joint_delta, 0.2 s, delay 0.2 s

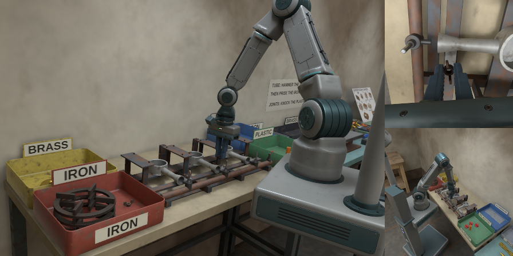R joints 44 32 29 133 -40 23 -62, 401 -119 64, 1 0 -100, 99 -16 1, 13. Torso joints 574. Base. Camera -30 960 470, 45 -86 -26, -87 -48 9

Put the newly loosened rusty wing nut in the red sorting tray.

R330474484499564507713487 B500500500
